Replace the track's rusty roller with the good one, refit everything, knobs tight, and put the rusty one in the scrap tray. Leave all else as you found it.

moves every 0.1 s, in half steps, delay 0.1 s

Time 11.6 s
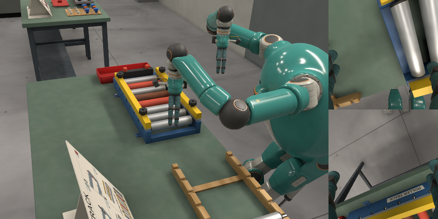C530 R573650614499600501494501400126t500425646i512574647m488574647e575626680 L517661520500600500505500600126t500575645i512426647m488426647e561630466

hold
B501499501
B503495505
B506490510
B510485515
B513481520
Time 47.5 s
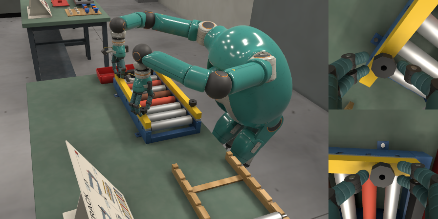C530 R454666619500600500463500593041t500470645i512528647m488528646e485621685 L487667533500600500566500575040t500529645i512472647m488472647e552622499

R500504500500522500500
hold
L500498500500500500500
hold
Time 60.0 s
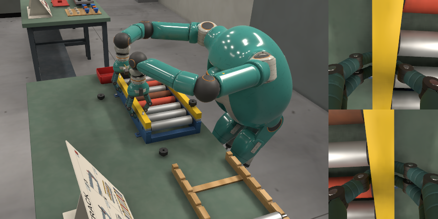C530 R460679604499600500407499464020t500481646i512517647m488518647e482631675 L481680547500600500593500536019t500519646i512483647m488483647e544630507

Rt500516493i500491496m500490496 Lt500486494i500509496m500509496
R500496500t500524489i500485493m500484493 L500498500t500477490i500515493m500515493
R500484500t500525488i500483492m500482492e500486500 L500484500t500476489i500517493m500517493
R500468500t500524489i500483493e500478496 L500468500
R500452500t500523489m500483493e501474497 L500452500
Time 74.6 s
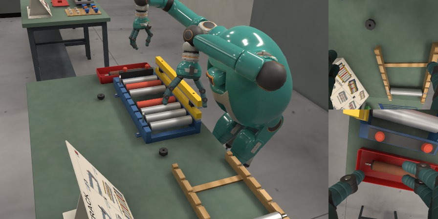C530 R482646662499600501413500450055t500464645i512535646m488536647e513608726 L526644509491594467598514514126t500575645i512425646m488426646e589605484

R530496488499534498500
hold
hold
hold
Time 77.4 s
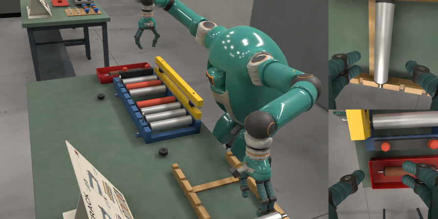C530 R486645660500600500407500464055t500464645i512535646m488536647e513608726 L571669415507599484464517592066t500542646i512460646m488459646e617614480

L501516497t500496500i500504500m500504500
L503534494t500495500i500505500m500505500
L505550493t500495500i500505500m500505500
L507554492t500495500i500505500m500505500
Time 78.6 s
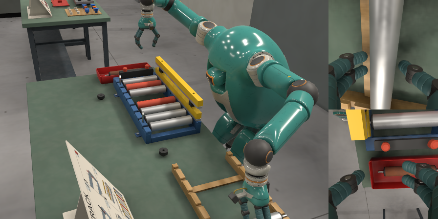C530 R486645660500600500407500464055t500464645i512535646m488536647e513608726 L572688412507598484465517592048t500533646i512468647m488468647e615619478

Lt500495500i500505500m500505500
hold
Lt500495500i500506500m500506500
Lt500495500i500506500m500506500
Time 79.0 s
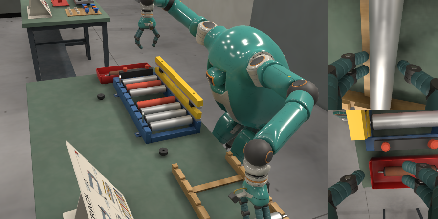C530 R486645660500600500407500464055t500464645i512535646m488536647e513608726 L572688412507598484465518592039t500529646i512473647m488473647e615619478

Lt500495500i500506500m500506500
Lt500495500i500501500m500501500
Lt500494498i500505498m500506498
Lt500482493i500515495m500515495
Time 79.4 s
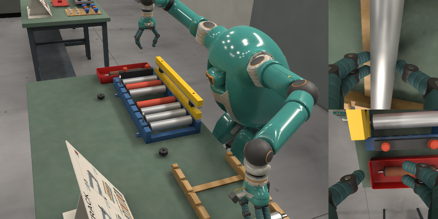C530 R486646660500600500407500464055t500464645i512535646m488536647e513608726 L572688412507598484465518592034t500526646i512474647m488474647e615619478

Lt500472487i500524491m500524491
Lt500469485i500526490m500526490
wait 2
L500478500
L498454501
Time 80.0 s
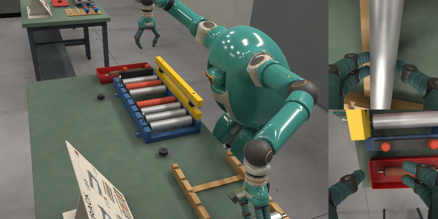C530 R486645660500600500407500464055t500464645i512535646m488536647e513608726 L572689412507598484465517592031t500524645i512476646m488476646e615619478

L498422504
L492402514
L475410549501500502500
L455434583
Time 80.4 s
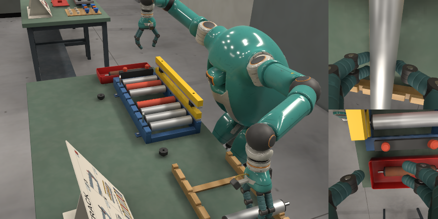C530 R486645660500600500407500464055t500464645i512535646m488536647e513608726 L572674413506598484465517592031t500524645i512476646m488476646e616615479

L447452601503500501500
L445464607
L445472609504500500500
L443472610505500502500
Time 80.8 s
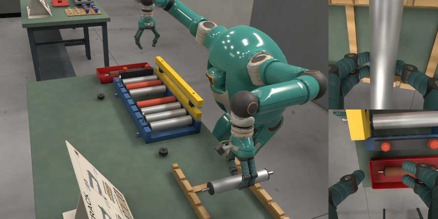C530 R486645660500600500407500464055t500464645i512535646m488536647e513608726 L560662437506599485465516592031t500524645i512476646m488476646e621611481

L441472611
L443472610505500502500
L441472611e463498496
L441472611504500500500
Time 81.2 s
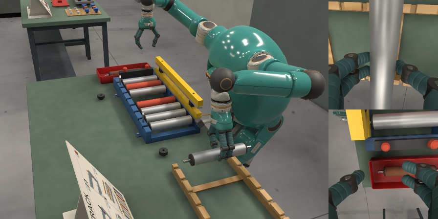C530 R486645660500600500407500464055t500464645i512535646m488536647e513608726 L549656458504599487465513593031t500524645i512476646m488476646e618611481

L441474611505500502500
L443480610
L445480609
L443482610503500501500
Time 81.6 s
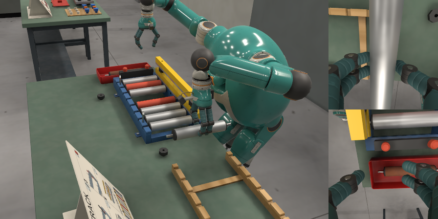C530 R486646660500600500407500464055t500464645i512535646m488536647e513608726 L536651482504599490464511593031t500524645i512476646m488476646e606611480

L443484610505500502500
L441486611e411496518
L442488613504500502500e410484528
L443490610504500502500e414478535
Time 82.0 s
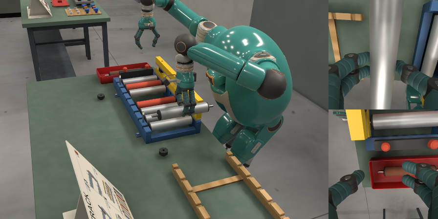C530 R486646660500600500407500464055t500464645i512535646m488536647e513608726 L522648509503600492464508593031t500524645i512476646m488476646e582610484

L443492610e413478542
L443494610505500502500e416474550
L444496612e419478555
L442498613504500502500e418484562
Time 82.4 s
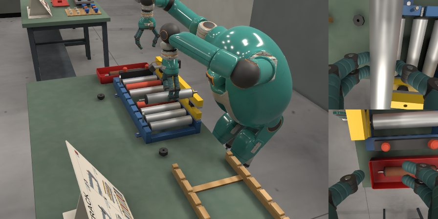C530 R486646660500600500407500464055t500464645i512535646m488536647e513608726 L511647531502600494464506593031t500524645i512476646m488476646e568606491

L441502611e418494570
L441500611504500502500e423494576
L443500610e431496581
L443500610504500502500e435498587
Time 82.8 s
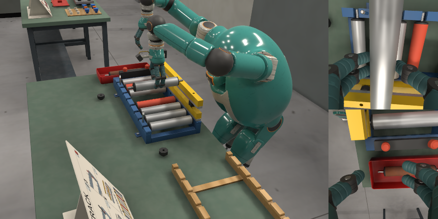C530 R486646660500600500407500464055t500464645i512535646m488536647e513608726 L498647556502600497464504593031t500524645i512476646m488476646e550604507

L443500610504498502500e442500592
L445500609504500502500e447498601
L457502586e464500582
L471500558501500502500e480500557
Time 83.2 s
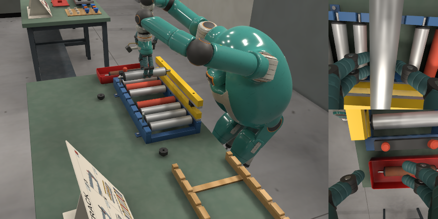C530 R486646660500600500407500464055t500464645i512535646m488536647e513608726 L486647580501600499464501593031t500524645i512476646m488476646e536604529

L485498527
L495498507501500502500
L499498498
L502498499501500502500
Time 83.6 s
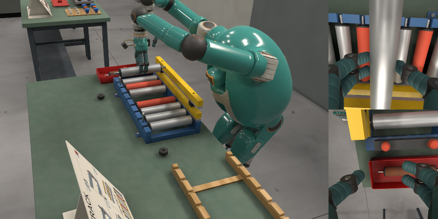C530 R486646660500600500407500464055t500464645i512535646m488536647e513608726 L482648588500600499464501593031t500524645i512476646m488476646e533604537

hold
hold
L503518501500500504500
L509542504498500508500
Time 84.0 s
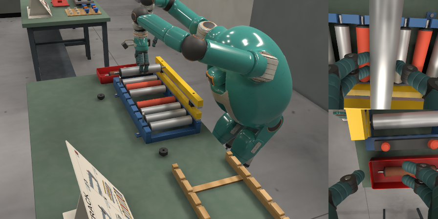C530 R486646660500600500407500464055t500464645i512535646m488536647e513608726 L482648588500600500464500593031t500524645i512476646m488476646e533604536

L516568507496500514500
L519586510495500519500
L521590509494500517500
L521582509495500512500
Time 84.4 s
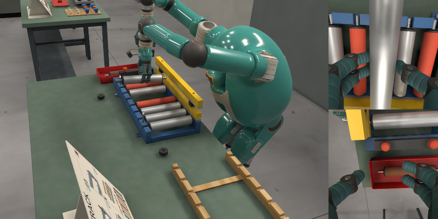C530 R486646660500600500407500464055t500464645i512535646m488536647e513608726 L485665590488599496464499593031t500524645i512476646m488476646e533611530

L516562507499500507500
L509538504
L503516501500500500500
hold
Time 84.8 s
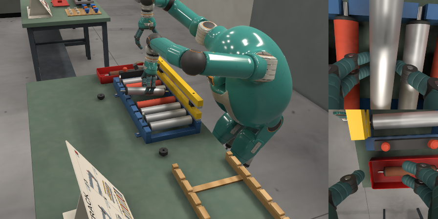C530 R486646660500600500407500464055t500464645i512535646m488536647e513608726 L487677591483598495464498593031t500524645i512476646m488476646e533615528

hold
hold
L507500501
L515502503498500501500
L521502504
